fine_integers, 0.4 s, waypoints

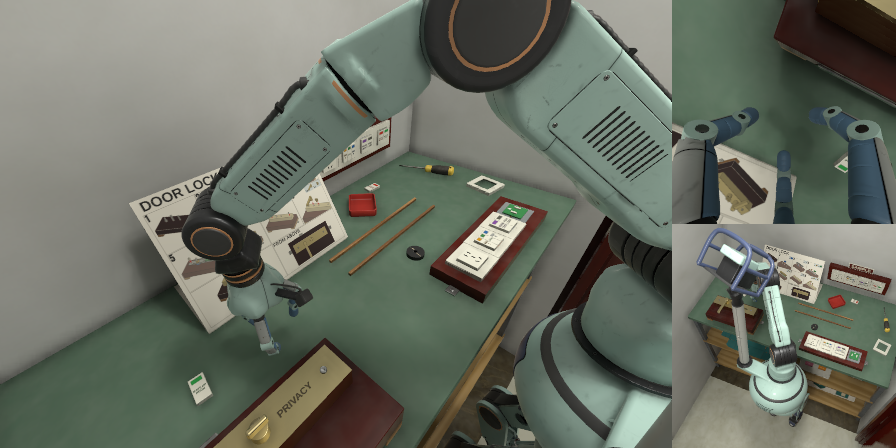R 376 385 74, 0 -12 -99, -2 99 -12, 65, tips 0 -41 147, 35 20 147, -35 20 147. Base. Camera 27 482 547, 65 -47 -60, -63 -78 -6
37625,38549,7443,-315,31344,-1815,6517,0,-4089,14697,3522,2011,14693,-3501,1998,14676,0,0,0

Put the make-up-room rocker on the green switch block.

39863,50824,5786,-29,31323,-2057,6580,0,-4113,14701,3556,2022,14698,-3532,2014,14681,2,5,0
